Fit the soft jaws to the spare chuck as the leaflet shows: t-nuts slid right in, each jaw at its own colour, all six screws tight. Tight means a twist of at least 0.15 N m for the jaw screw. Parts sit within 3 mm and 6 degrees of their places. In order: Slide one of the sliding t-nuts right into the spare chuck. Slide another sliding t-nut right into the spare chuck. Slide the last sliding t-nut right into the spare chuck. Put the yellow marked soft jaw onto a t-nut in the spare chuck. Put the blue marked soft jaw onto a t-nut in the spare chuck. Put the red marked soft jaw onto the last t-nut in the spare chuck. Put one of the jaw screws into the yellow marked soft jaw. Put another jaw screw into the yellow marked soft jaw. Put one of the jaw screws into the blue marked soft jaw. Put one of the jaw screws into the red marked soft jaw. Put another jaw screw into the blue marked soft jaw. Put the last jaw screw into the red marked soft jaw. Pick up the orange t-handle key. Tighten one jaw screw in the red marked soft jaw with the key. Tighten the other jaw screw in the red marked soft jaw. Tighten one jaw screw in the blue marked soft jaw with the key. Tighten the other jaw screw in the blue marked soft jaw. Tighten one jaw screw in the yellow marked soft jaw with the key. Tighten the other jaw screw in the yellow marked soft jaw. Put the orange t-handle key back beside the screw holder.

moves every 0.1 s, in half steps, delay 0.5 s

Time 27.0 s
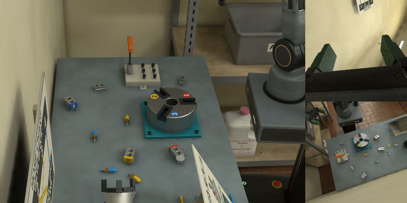C538 R552696656449507414586493449094e617654634

hold
R499498496515500508500
R497498490536498523460
R496504485554496530460
R493516483565494529461
R493524481568490526500
R493526481567486524500
R493526483567482523500
R495526483569480522500
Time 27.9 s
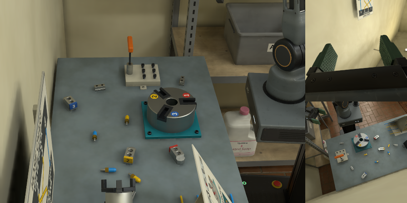C538 R552696654449516416586511450084e618653632

R495526483566476521500
R495524483564470521500
R493524483562466520500
R493524481560462520500
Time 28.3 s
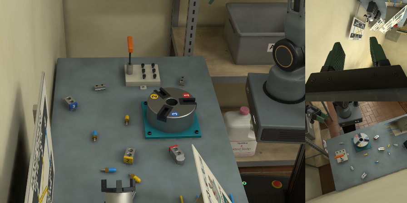C538 R550701650449546427583548472050e622651623

R494526479557458519500
R494524479553454518500
R494524479551450517500
R493524477549448517500
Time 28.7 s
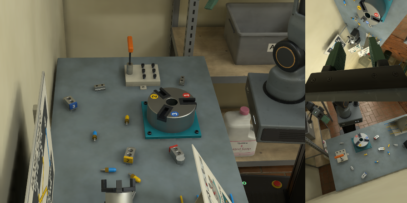C538 R549707646453571448573564522050e630650613

R493524477544450515500
R494520479537452512500
R493518481533452513500
R493520481533450513500
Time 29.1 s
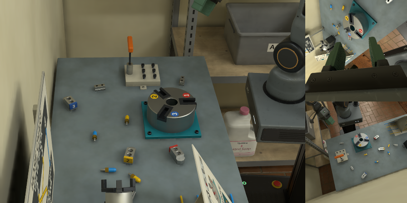C538 R547713642457583464549555568050e634650610

R493522477535446513500
R493524475539442512500
R493524475539440512500
R491524476538438510500
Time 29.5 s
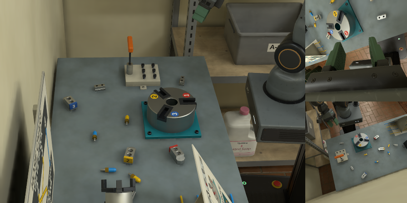C538 R546717638460587473519537591050e637651609

R491524476538438510500
R490524474538438510500
R493522475538438510500
R493524475538438508500
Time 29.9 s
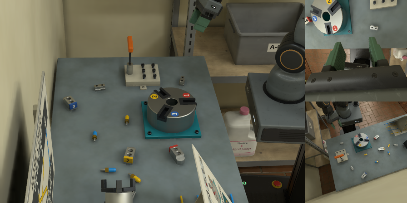C538 R545722633461590481477511597050e638651610

R491524476538438508500
R490524474537438506500
R490524474537438506500
R490522474537438506500
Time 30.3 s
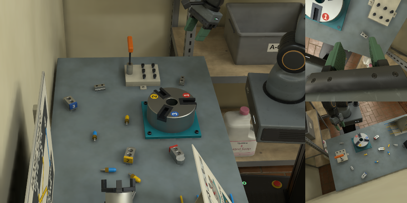C538 R543728627461592489432479571050e639651611

R491520477533446505500
R493516483528456502500
R497512488517472501500
R498504494506488500500
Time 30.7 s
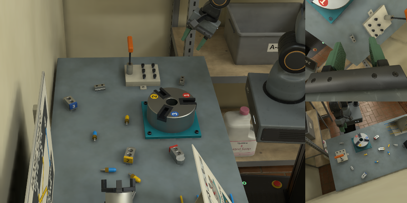C538 R541732622460592496412463532050e638651613

hold
R500500500500500500500
hold
hold
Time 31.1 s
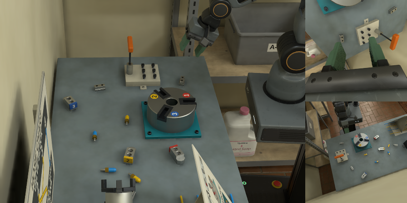C538 R539736617458591501410459489050e635650614

B505500498
B518500495
B531500491
B536500489
B529500490
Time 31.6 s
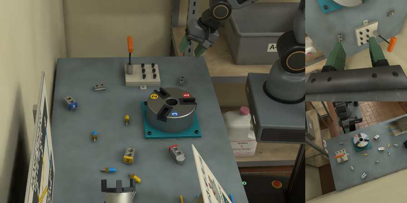C538 R539737617458591501410458486050e635650614

B514500494
hold
hold
hold
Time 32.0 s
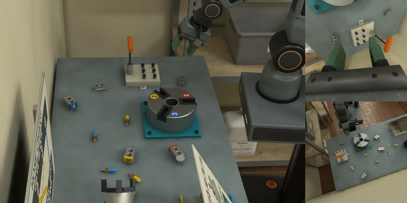C538 R528737619458591502410459488050e624650614

hold
R500504500 B500500500
R500514500e500516500
R500532500e502534499
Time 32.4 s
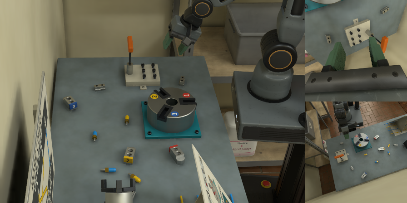C538 R526736621458591503410458489050e621650614

R500546500e500544500
R500554500e494544500
R500552500e496542499
R500542500e500542500
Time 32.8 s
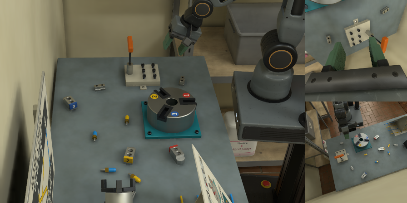C538 R525738620458591503410458489050e620651614

R500540500e502542499
R500542500e500542500
R500540500e502542499
R500530500e508544499
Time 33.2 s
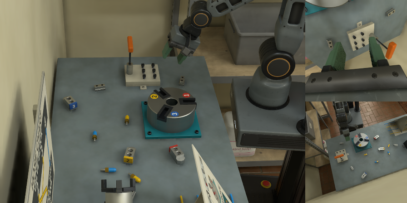C538 R525747620458591503410459489050e620658614

hold
hold
hold
hold
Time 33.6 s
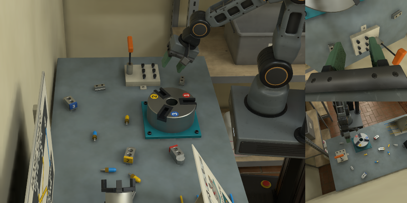C538 R525757620458591503410459489050e620669614

hold
R508498512502506493488
R514498525502510487500
R517506532505512484500
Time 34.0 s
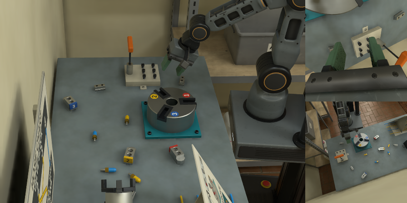C538 R525759620458591503410458489050e621673614

R520516536507512481500
R521524539508512479500
R524526543507514477500
R524524541508516479500
